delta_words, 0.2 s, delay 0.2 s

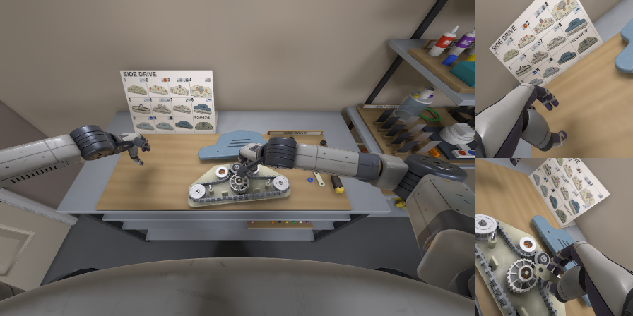R 40 538 339, 0 100 0, -52 0 85, 15, tips 15 31 124, 24 62 125, 6 61 125, -10 43 56, -22 42 51. L -361 534 395, 0 100 0, 5 0 -100, 49, tips 15 -15 124, 24 -79 126, 7 -79 126, -10 -40 66, -22 -39 60. Base. Head 0 54. Camera 675, 0 81 58, 100 0 0

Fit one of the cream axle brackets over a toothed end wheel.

R left 106 near 25 cw 16 close 15t501514496i499494498m500493497r500500500l501499501 L right 0 tipaway 0 open 1t500500500i500500500m500500500r500500500l500500500 B500500500 E499500
